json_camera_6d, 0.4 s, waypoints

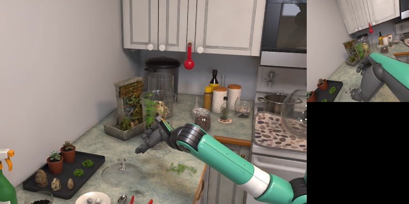R -36 151 1105, -72 49 49, 29 -43 85, 60, tips 21 18 153, 30 99 154, 6 99 155. Camera 1577, 0 -94 -33
{"arm": {"position": [-0.036, 0.151, 1.105], "rotation": [-0.628, -0.759, -0.169, 0.290, -0.430, 0.855], "gripper": 0.060, "thumb": [0.021, 0.018, 0.153], "index": [0.030, 0.099, 0.154], "middle": [0.006, 0.099, 0.155]}}

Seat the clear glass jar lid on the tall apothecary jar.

{"arm": {"position": [-0.040, 0.187, 1.103], "rotation": [-0.449, -0.893, -0.018, 0.526, -0.280, 0.803], "gripper": 0.062, "thumb": [0.022, 0.017, 0.153], "index": [0.030, 0.100, 0.155], "middle": [0.006, 0.099, 0.155]}}
